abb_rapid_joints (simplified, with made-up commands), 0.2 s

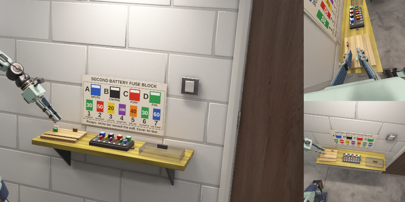R joints -37 68 -58 126 40 12 -122, 375 -281 825, -6 -70 -71, -100 8 0, 21. Torso joints 348. Base. Camera -1355 -839 1355, 97 6 -23, 8 -100 6
MoveAbsJ [-37.3,68.5,-58.0,125.7,39.7,12.1,-121.8], v10, fine, tool0;
g_MoveTo 21.0;
Set_torso [348.2];
Set_base [0.0,0.0,0.0];

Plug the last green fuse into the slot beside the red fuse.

MoveAbsJ [-39.3,73.1,-58.8,122.4,41.0,18.3,-116.6], v100, fine, tool0;
Set_base [0.0,0.1,0.0];
